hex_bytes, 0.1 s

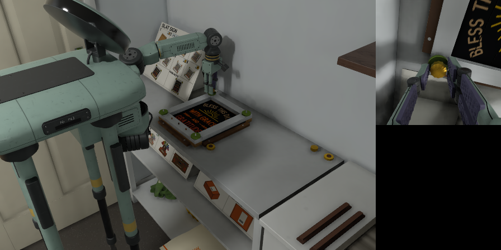R 74 782 1498, -3 100 3, -65 1 -76, 31. Base. Camera 848, -3 55 84, 100 5 0

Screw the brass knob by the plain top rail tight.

80080080080980055FBD0800800800
